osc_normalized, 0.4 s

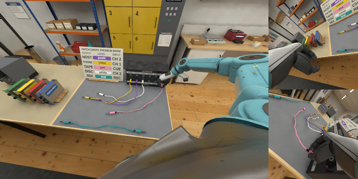R 448 -469 932, 4 -3 -100, 54 84 0, 7, tips 14 36 123, 23 58 125, 5 58 125. L 428 398 1123, 0 0 -100, -100 0 0, 24, tips 15 -28 124, 24 -67 126, 7 -66 125. Base. Head -28 48. Camera 110 -37 1450, 59 -31 -75, -47 -88 0

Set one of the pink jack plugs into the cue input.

[0.004, -0.003, 0.012, 0.000, 0.000, 0.000, 1.00, 0.000, 0.000, 0.000, 0.000, 0.000, 0.000, 0.000, 0.000, 0.000, 0.000, 0.000, 0.000, 0.000, 0.000, 0.000, 0.50, 0.000, 0.000, 0.000, 0.000, 0.000, 0.000, 0.000, 0.000, 0.000, 0.000, 0.000, 0.000, 0.000, 0.000]
